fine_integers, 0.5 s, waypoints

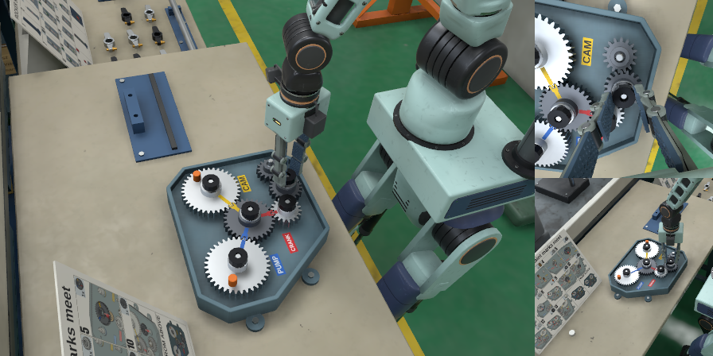R 299 -32 101, 0 0 -100, -91 -41 1, 31. Base. Camera 605 551 828, -27 -60 -75, -94 34 7
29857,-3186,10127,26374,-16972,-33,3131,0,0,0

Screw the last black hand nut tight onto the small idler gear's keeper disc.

29859,-3185,10137,26400,-16967,-8,1821,3,1,0
